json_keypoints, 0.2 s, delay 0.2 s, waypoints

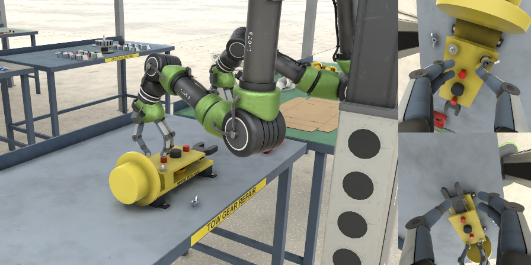R 367 -139 183, 0 0 -100, -97 26 0, 48, tips 0 -33 145, 12 32 147, -12 32 146. L 422 116 126, -20 -4 -98, 96 17 -20, 37, tips 0 29 146, 12 -26 146, -12 -25 146. Base. Camera -292 1001 565, 52 -79 -32, -84 -55 2
{"right": {"points": [367.3, -139.0, 303.2, 399.9, -147.6, 183.2, 334.6, -130.0, 183.2], "thumb": [0.0, -32.9, 144.9], "index": [11.5, 31.6, 146.6], "middle": [-11.5, 32.1, 146.2]}, "left": {"points": [446.1, 120.2, 243.1, 449.6, 120.5, 119.8, 394.5, 110.9, 131.4], "thumb": [0.0, 29.0, 145.9], "index": [11.5, -25.6, 146.4], "middle": [-11.5, -24.9, 146.2]}, "base": [0.0, 0.0, 0.000]}

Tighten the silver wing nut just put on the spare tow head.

{"right": {"points": [367.2, -138.8, 303.1, 400.1, -147.4, 183.1, 334.3, -129.6, 183.1], "thumb": [0.0, -33.2, 144.9], "index": [11.5, 31.6, 146.5], "middle": [-11.5, 31.5, 146.1]}, "left": {"points": [452.5, 161.6, 243.5, 456.9, 161.8, 120.6, 404.4, 152.6, 130.6], "thumb": [0.0, 26.0, 145.6], "index": [11.5, -26.2, 146.7], "middle": [-11.5, -24.5, 146.1]}, "base": [-0.1, -0.1, 0.000]}
